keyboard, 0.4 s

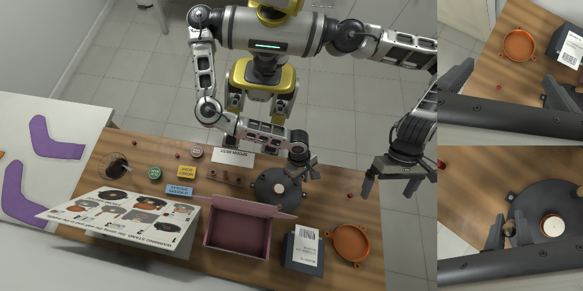R 257 818 206, 25 90 -36, -82 0 -57, 17. L 445 671 128, 1 82 -57, -100 0 -1, 110. Base. Camera 889, -6 91 40, 100 6 0

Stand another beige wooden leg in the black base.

R> f20 w1 x17
